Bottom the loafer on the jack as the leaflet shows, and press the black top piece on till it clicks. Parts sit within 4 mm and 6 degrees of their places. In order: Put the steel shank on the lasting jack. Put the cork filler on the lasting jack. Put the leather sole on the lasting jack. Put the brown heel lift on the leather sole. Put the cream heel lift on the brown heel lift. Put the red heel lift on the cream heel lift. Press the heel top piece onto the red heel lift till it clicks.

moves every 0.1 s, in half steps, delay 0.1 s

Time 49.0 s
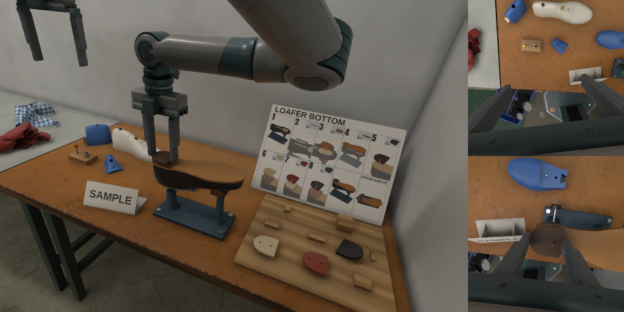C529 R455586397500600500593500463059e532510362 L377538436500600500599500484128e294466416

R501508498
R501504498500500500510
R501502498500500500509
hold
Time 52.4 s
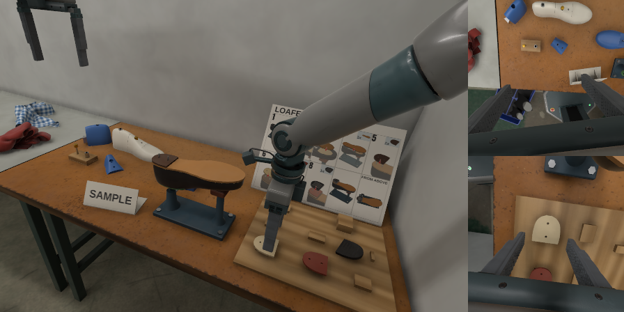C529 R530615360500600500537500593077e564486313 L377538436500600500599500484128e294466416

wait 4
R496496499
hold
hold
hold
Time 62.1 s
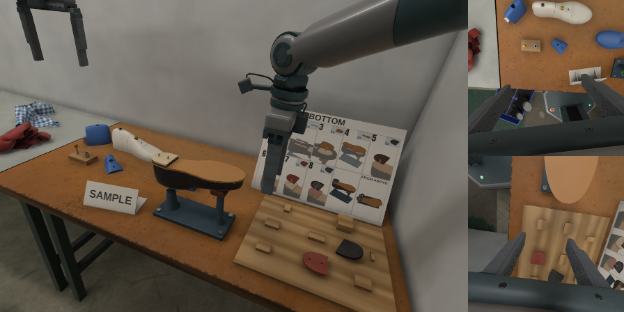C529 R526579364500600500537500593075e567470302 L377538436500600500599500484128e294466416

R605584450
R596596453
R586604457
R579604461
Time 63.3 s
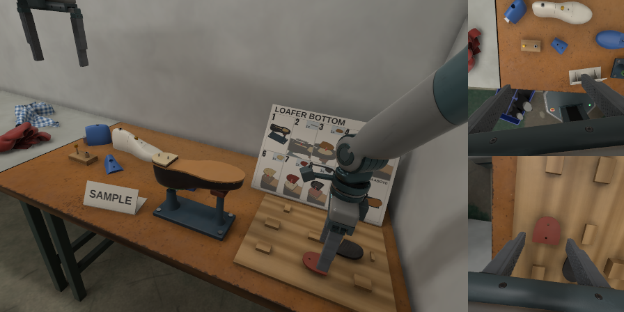C529 R558616350500600500537500593075e566478302 L377538436500600500599500484128e294466416

hold
hold
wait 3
R498514499502500501492
R498530499
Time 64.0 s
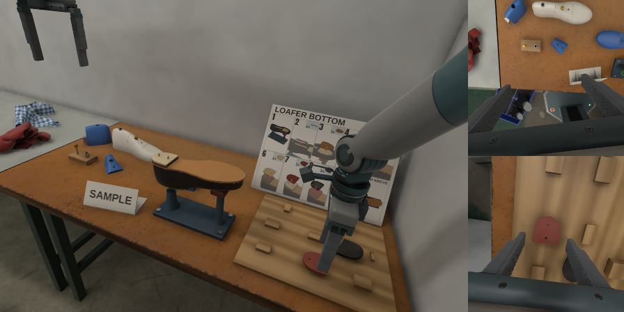C529 R558616350500600500537500593075e566478303 L377538436500600500599500484128e294466416

R498542499
R498538499
R498528499
R499516498
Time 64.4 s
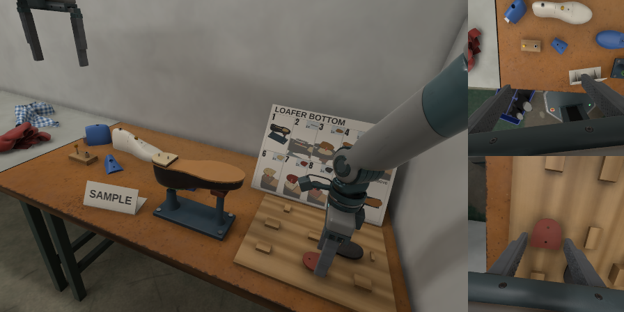C529 R558622350499600500537500593067e565481305 L377538436500600500599500484128e294466416

hold
R499500498
hold
R498498499500502500484
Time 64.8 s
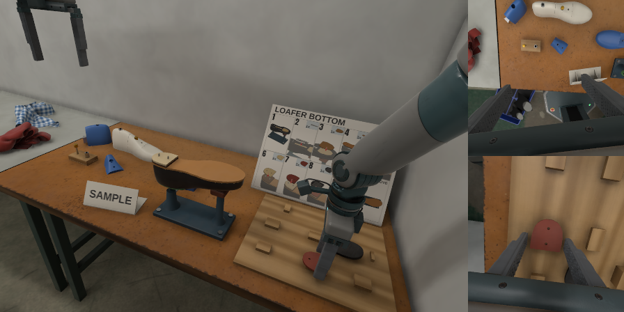C529 R558624350500600500537500593067e565483306 L377538436500600500599500484128e294466416

hold
hold
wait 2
R498498499501500498494
hold
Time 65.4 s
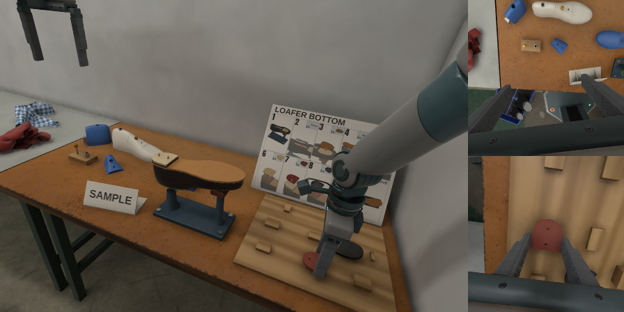C529 R558624350499600500537500593056e565483306 L377538436500600500599500484128e294466416

hold
hold
hold
R494476500
R487450503
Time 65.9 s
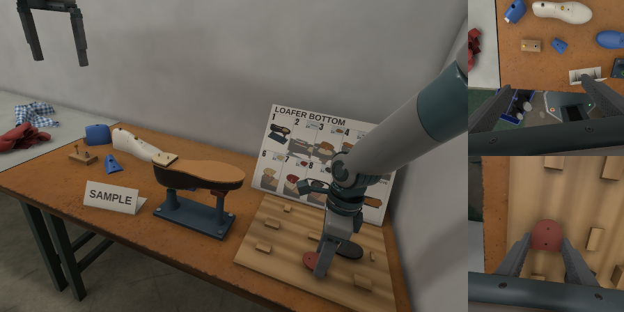C529 R558624350500600501537499593056e565483306 L377538436500600500599500484128e294466416

R467422514
R442406522
R421398532
R409396537
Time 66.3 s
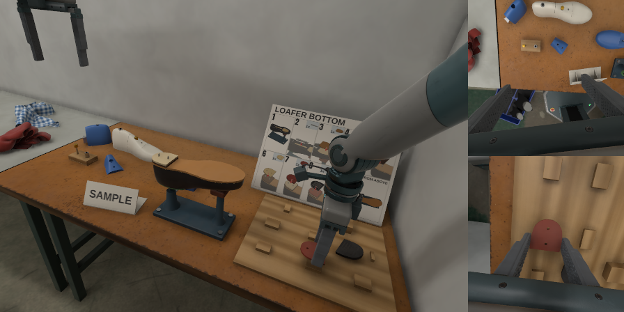C529 R554614352500600501537499593056e566478303 L377538436500600500599500484128e294466416

R406396541
R404398542
R401400544
R399402543
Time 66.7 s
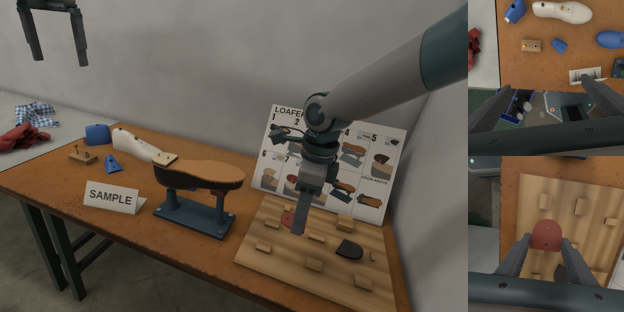C529 R540598358501600501537499593056e567473301 L377538436500600500599500484128e294466416

R394410546e498504547
R387420548e495512565
R381434550
R376448553
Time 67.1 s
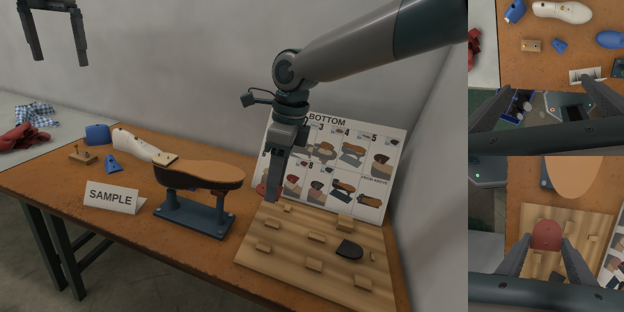C529 R524583366500600501538499593056e567473306 L377538436500600500599500484128e294466416

R371466556
R368480557
R368494559
R366500559e444556638
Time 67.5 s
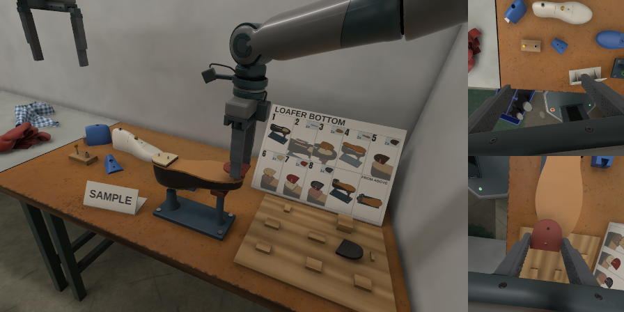C529 R504577375500600500537499593056e564480323 L377538436500600500599500484128e294466416

R366504559
R366506557
R368506557
R373506555
